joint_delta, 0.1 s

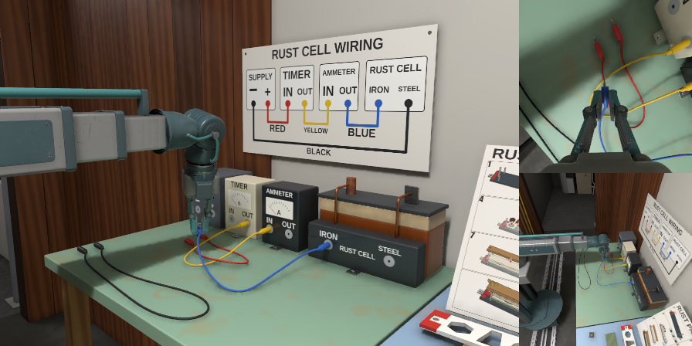R joints 1 90 66 66 14 -83 -64, 670 40 871, 12 24 -96, 88 -47 0, 11. Torso joints 597. Camera 103 -687 1141, 71 68 -16, 69 -72 0

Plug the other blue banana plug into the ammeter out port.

R516498504504484528611489
